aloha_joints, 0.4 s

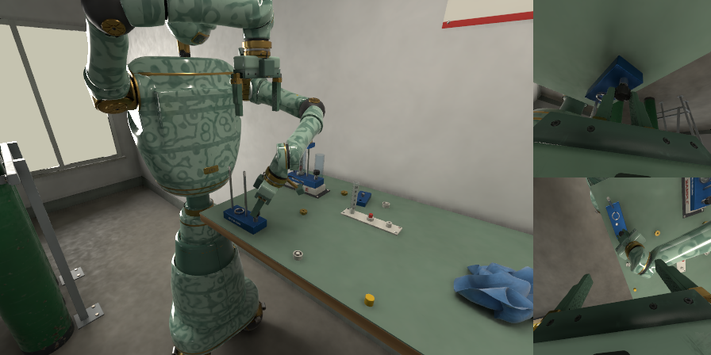R joints 127 8 -100 87 -91 107 -139, 411 15 384, 0 0 -100, 0 100 0, 110. L joints 79 20 -100 86 -99 83 70, 381 20 69, -39 -25 -89, 55 -84 0, 26. Torso joints 401. Base. Camera 925 -401 467, -70 60 -39, 65 76 -1
[1.386, 0.344, -1.749, 1.500, -1.721, 1.457, 1.215, 0.24, 2.214, 0.142, -1.738, 1.510, -1.597, 1.868, -2.426, 1.00, 0.401, 0.000, 0.000, 0.000]

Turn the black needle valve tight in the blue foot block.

[1.465, 0.153, -1.887, 1.303, -1.698, 1.659, 0.616, 0.19, 2.214, 0.140, -1.738, 1.505, -1.596, 1.869, -2.429, 1.00, 0.401, 0.000, 0.000, 0.000]
